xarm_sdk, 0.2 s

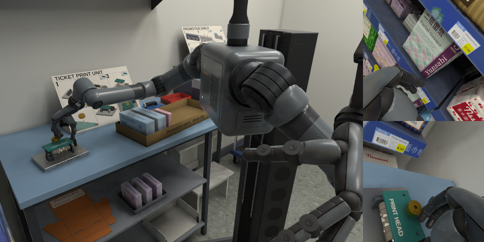R 659 -267 82, -1 -1 -100, 98 -20 -1, 37, tips 17 19 124, 26 72 124, 6 73 124, -13 40 67. L 225 535 349, 87 -28 -40, -11 -91 41, 96, tips 17 13 122, 29 -106 123, 6 -107 125, -18 -107 121. Camera 365 746 542, -18 -90 -39, -98 19 0
right.set_servo_cartesian([658.7, -266.8, 81.5, -179.4, 0.6, 78.2])
right.set_gripper_position(325)
right.move_thumb(17.1, 19.4, 123.6)
right.move_index(25.9, 72.4, 124.4)
right.move_middle(5.6, 72.8, 124.5)
right.move_ring(-13.1, 40.2, 66.7)
left.set_servo_cartesian([224.7, 535.3, 349.3, 134.0, -55.2, 33.6])
left.set_gripper_position(850)
left.move_thumb(16.8, 12.6, 122.0)
left.move_index(29.1, -106.0, 123.5)
left.move_middle(5.6, -106.9, 124.6)
left.move_ring(-18.0, -107.0, 121.0)

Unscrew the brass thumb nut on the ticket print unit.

right.set_servo_cartesian([678.7, -256.1, 81.4, -179.3, 0.7, 78.1])
right.set_gripper_position(344)
right.move_thumb(17.0, 19.3, 123.5)
right.move_index(26.6, 76.6, 124.9)
right.move_middle(5.6, 73.5, 124.4)
right.move_ring(-13.1, 40.2, 66.8)
left.set_servo_cartesian([226.0, 536.1, 348.8, 134.0, -55.1, 33.7])
